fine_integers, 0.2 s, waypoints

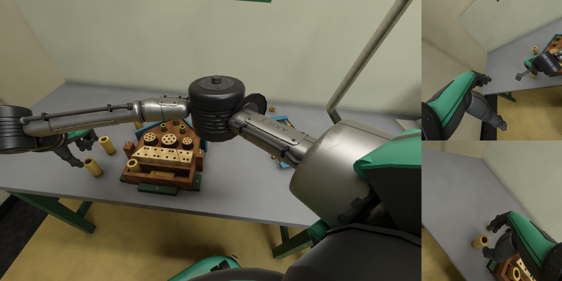R 531 133 109, 0 0 -100, 97 -24 0, 43, tips 15 18 124, 24 76 125, 6 76 125, -10 40 66, -21 39 60. L 410 331 396, 0 0 -100, -99 16 0, 96, tips 15 12 123, 21 -106 124, 4 -106 125, -13 -107 122, -28 -104 102. Base. Head -28 43. Camera 114 -38 505, 58 -34 -74, -46 -88 4
53053,13268,10884,-24734,-19335,-34,4322,1479,1803,12399,2383,7617,12529,619,7632,12533,-990,4023,6636,-2138,3935,5965,40961,33081,39640,-20320,23947,-46,9600,1507,1202,12308,2109,-10567,12423,400,-10620,12530,-1253,-10690,12154,-2813,-10437,10222,0,0,0,-4859,7499

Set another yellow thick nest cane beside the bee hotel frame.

53159,13236,9747,-24733,-19335,-34,3557,1579,2503,12299,2383,7317,12429,619,7232,12433,-990,4023,6436,-2139,3935,5765,40960,33084,39641,-20319,23945,-45,9600,1506,1202,12308,2108,-10567,12423,400,-10620,12530,-1254,-10690,12154,-2813,-10437,10222,0,-10,-1,-4855,7496
